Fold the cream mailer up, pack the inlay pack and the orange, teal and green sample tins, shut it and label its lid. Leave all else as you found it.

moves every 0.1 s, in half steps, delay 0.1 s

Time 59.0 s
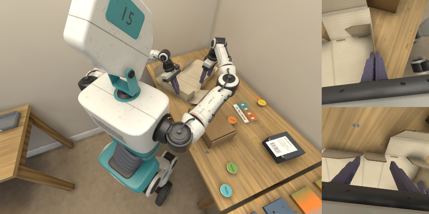C552 R565680444492599507433499426084e562616365 L519687421532590472433500425003e423628453

R493532490
R485502481e523494477
R480480477e524480472
R476472475
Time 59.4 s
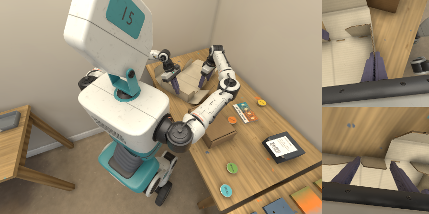C552 R563686442493599507433501426085e567618361 L518687421532590472433500426003e423627453

R472476469
R469478465
R464484461
R460490459
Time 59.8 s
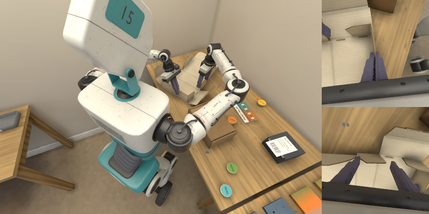C552 R559681437494599509433502426086e570615356 L518687420530590470432499427003e423628452

R459498458
R461506456
R465516459e510498483
R467524462
